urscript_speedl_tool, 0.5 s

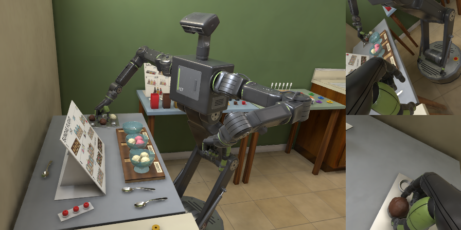R -392 689 1520, 15 96 -24, -96 8 -28, 26, tips 15 17 125, 15 72 126, 6 43 74, -10 40 66, -22 39 59. L 194 489 787, 0 100 0, 28 0 -96, 28, tips 15 -17 124, 16 -77 125, 6 -44 74, -10 -40 66, -21 -39 59. Base. Camera 722, 3 38 93, 100 -8 0

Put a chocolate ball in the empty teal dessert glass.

speedl(in_tool([0.005, -0.003, -0.017, 0.00, 0.00, 0.00]), a=5) # right
rq_move(231) # right
set_thumb([0.001, 0.021, -0.004]) # right
set_index([0.003, -0.019, -0.004]) # right
set_middle([0.002, 0.000, -0.012]) # right
set_ring([0.000, 0.000, -0.010]) # right
set_little([0.003, 0.002, -0.009]) # right
speedl(in_tool([0.000, 0.000, 0.000, 0.00, 0.00, 0.00]), a=5) # left
rq_move(180) # left
set_thumb([0.000, 0.000, 0.000]) # left
set_index([0.000, 0.000, 0.000]) # left
set_middle([0.000, 0.000, 0.000]) # left
set_ring([0.000, 0.000, 0.000]) # left
set_little([0.000, 0.000, 0.000]) # left
set_base([0.000, 0.000, 0.000])
